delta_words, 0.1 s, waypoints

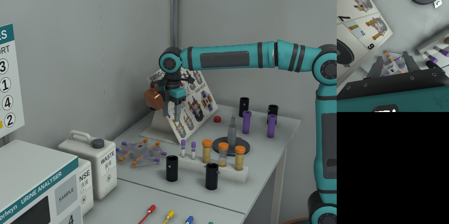R 18 749 1684, 0 100 1, 67 0 -74, 56. Camera 1730, 0 40 92, 100 -1 0

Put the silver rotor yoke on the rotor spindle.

R left 54 down 30 near 32 tipnear 1 ccw 10
